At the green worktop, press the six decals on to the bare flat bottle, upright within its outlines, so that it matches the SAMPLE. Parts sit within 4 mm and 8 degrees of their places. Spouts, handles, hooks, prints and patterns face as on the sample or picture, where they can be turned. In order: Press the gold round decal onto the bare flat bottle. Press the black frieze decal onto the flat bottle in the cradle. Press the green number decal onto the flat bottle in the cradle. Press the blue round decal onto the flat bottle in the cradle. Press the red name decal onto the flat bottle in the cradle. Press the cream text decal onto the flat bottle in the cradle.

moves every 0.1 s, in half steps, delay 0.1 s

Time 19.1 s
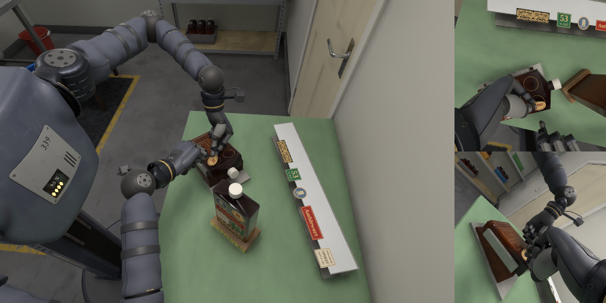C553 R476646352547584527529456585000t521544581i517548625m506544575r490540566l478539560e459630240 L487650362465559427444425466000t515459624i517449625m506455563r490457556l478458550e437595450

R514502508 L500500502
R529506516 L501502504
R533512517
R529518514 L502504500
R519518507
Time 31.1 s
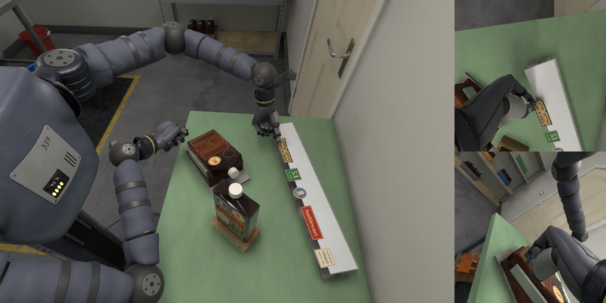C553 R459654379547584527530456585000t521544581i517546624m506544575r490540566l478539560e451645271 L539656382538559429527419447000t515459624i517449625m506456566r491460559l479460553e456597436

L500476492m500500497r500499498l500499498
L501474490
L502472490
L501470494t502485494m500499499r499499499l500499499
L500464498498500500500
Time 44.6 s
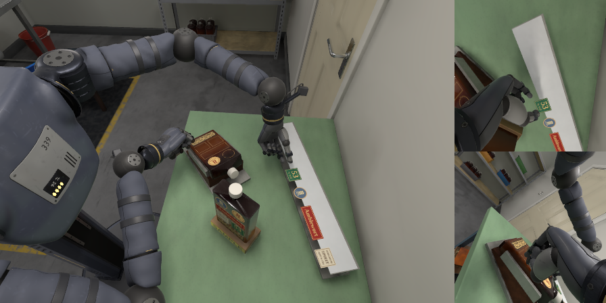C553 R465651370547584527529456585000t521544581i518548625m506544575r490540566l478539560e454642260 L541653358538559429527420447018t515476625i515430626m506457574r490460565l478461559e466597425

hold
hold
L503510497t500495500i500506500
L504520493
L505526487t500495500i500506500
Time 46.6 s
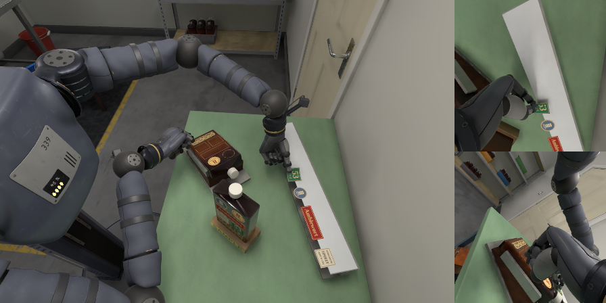C553 R465651370547584527529456585000t521544581i518548625m506544575r490540566l478539560e454642260 L543659354538559429527420447000t515462625i517452625m506457570r490460562l479460556e468600421

L500494498m500500497r500500497l500500498
L500490498m500500497r500500497l500500498
L499488496
L499486496i502508497m500500497r499499497l500499498
L500484494
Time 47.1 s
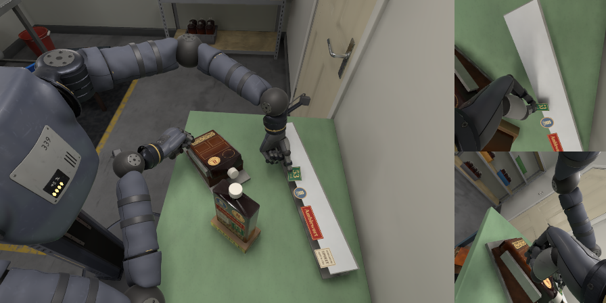C553 R465651370547584527529456585000t521544581i518548625m506544575r490540566l478539560e454642260 L543657353538559429527420447000t515462625i517452624m506456566r490460558l479460553e469599421

L501478496502498500500
L500468498506498500500t503484494m500499498r500499499l500499498
L498446500512502501500
L491430502516504502500
L473440510513512499500t503485495m500499499r500498499
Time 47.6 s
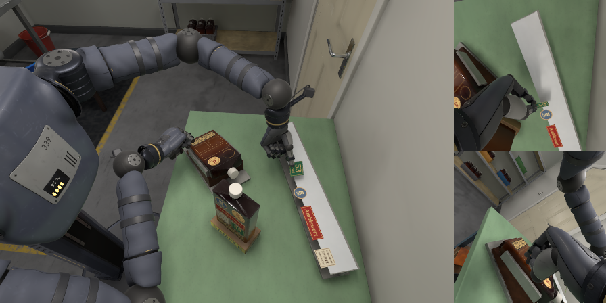C553 R465651370547584527529456585000t521544581i518548625m506544575r490540566l478539560e454642260 L543645353537565434527424441000t515461624i519452625m506456563r490458556l478459551e470593420

L452462519507524496500
L436482531501532494500
L429494535498536493500
L425502536496538493500
L425502534496538491500
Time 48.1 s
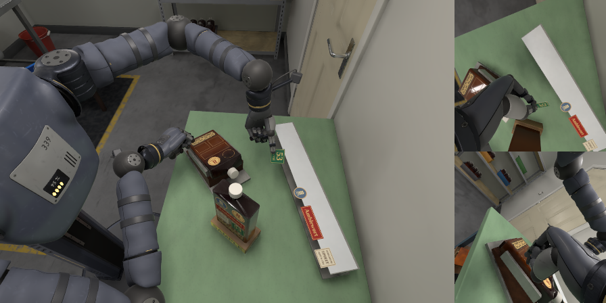C553 R465651370547584527529456585000t521544581i518548625m506544575r490540566l478539560e454642260 L523640361518564425501424435000t516462625i519452625m506455562r490457556l478459551e459591434

L426500532498538491500
L426500532498538493500
L426500532498538493500
L426500532498538493500t504485494i500508497
L426500532498538493500
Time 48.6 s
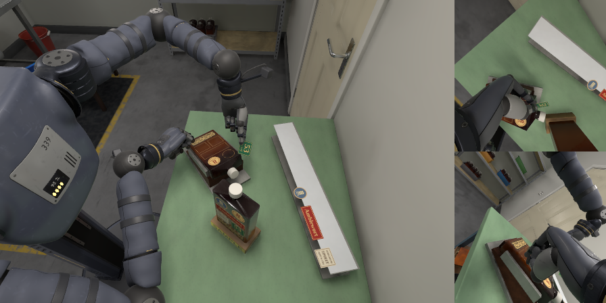C553 R465651370547584527529456585000t521544581i518548625m506544575r490540566l478539560e454642260 L504640369498562422475424440000t516461625i518452625m506455562r490457556l478459551e440592448

L427504533498538493500
L430510530496536493500
L433518528496534493500
L440528526497532495500
L445538523497530495500
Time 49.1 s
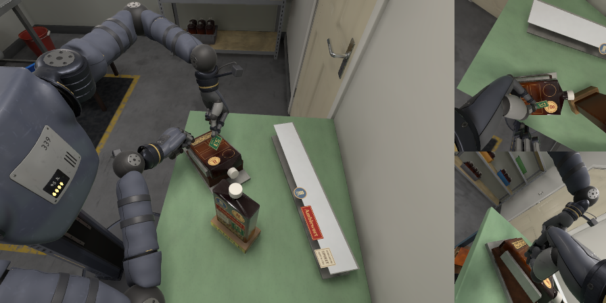C553 R465651370547584527529456585000t521544581i518548625m506544575r490540566l478539560e454642260 L482645378475560424451425456000t516461624i517451625m506455562r490457556l478459551e422591455

L451544521495526497500
L460546519497522497500
L479540511499514498500
L497528505
L504516501500502500500
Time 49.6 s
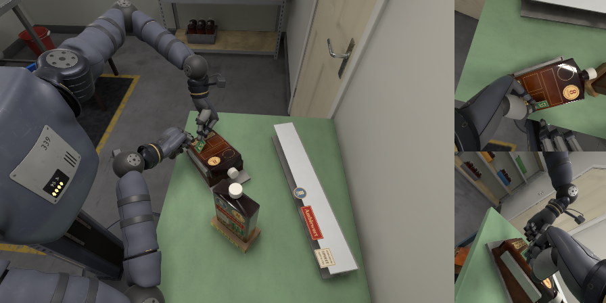C553 R465651370547584527529456585000t521544581i518548625m506544575r490540566l478539560e454642260 L475654381466559427444425465000t516461624i517451625m506455562r490457556l478459551e415590457

hold
hold
L500500500t505485494i501508497
hold
hold
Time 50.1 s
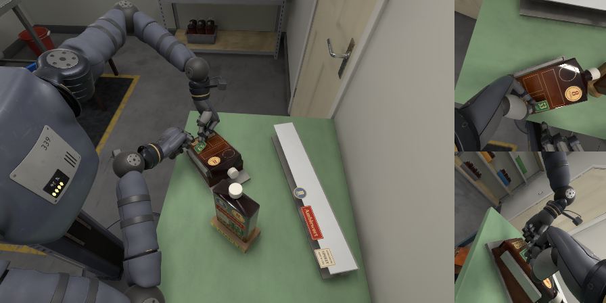C553 R465651370547584527529456585000t521544581i518548625m506544575r490540566l478539560e454642260 L476655381466559427443425466000t516461624i517451625m506455562r490457556l478459551e415591457

R516502508 L500500502500496502500
R531506516 L499500504500492502500
R533514517 L501506502
R528518513 L504510499
R517518506
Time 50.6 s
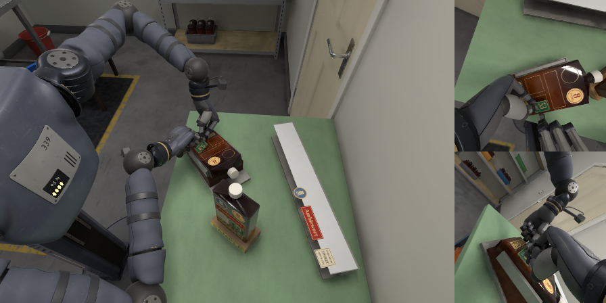C553 R472655373547584527529456585000t521544581i518548625m506544575r490540566l478539560e455642261 L476657381468559426445424464000t516461624i517451625m506455562r490457556l478459551e415591457

R506514500
R501514496 L498500500
R500514494
R500518492i499500500
R502522492
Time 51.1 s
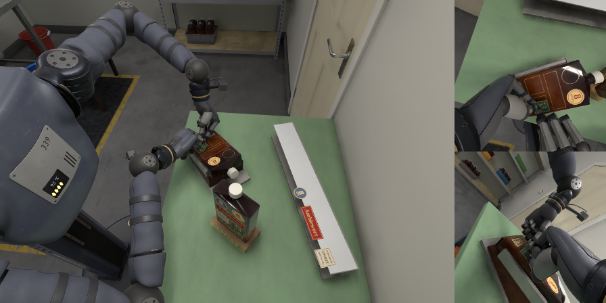C553 R472657373547583528528455585000t521544581i517550625m506544575r490540566l478539560e454643260 L476657381468559426445425464000t516460624i517450625m506455562r490457556l478459551e415591457

Ri500497499
hold
R507520498i501494498
hold
Ri501493498 Lt500503499i500499500l501500500
